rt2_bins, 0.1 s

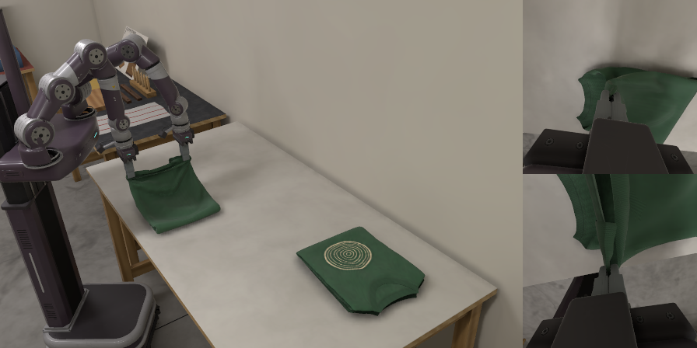R 277 16 152, 0 0 -100, 54 -84 0, 5. L 473 145 152, -1 0 -100, 54 -84 -1, 5. Base. Camera 922 -1722 1137, -7 86 -50, 100 4 -6

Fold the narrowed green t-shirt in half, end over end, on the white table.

0 126 132 120 128 128 129 248 126 132 119 128 128 128 248 128 128 128
